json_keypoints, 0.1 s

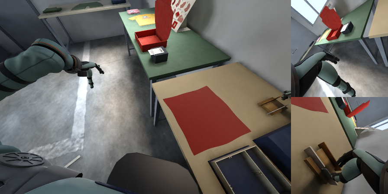R 579 -615 70, 14 -22 -97, 84 55 0, 28, tips 13 19 104, 18 59 105, 4 59 105. L 446 339 184, 0 0 -100, -100 0 0, 81, tips 13 10 103, 18 -89 104, 3 -90 105. Base. Camera 164 18 510, 56 16 -82, 22 -97 -4
{"right": {"points": [561.8, -589.1, 185.3, 559.1, -628.3, 69.5, 599.0, -602.3, 69.5], "thumb": [12.8, 19.1, 104.3], "index": [17.6, 59.2, 105.1], "middle": [3.5, 59.5, 104.8]}, "left": {"points": [446.8, 339.2, 304.0, 396.1, 339.1, 184.2, 496.7, 339.1, 183.9], "thumb": [12.7, 10.3, 103.3], "index": [17.8, -89.0, 104.3], "middle": [3.4, -89.5, 105.3]}, "base": [0.0, 0.0, 0.000]}

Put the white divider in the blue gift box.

{"right": {"points": [556.4, -594.5, 184.3, 553.2, -633.8, 68.5, 593.6, -607.8, 68.5], "thumb": [12.9, 18.9, 104.3], "index": [17.6, 59.3, 105.1]}, "left": {"points": [446.4, 338.8, 304.3, 395.7, 338.8, 184.5, 496.3, 338.9, 184.1]}, "base": [-0.1, 0.0, 0.000]}
